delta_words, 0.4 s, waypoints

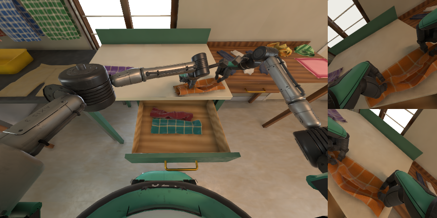R 304 407 486, -11 99 -5, -35 0 94, 0, tips 16 40 123, 17 53 123, 7 45 63, -10 43 56, -22 42 51. L 139 408 440, 12 99 3, 20 0 -98, 0, tips 16 -39 123, 16 -54 124, 7 -45 62, -10 -43 56, -22 -42 51. Base. Head 0 48. Camera 1293, 0 82 58, 100 0 0

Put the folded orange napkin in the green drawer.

R down 19 away 1 tipaway 0t500508497i501492497m500500500r500500500l501500500 L right 2 down 18 near 1 tipaway 0t500491497i501508497m500501501r500500500l500500501 B500500500
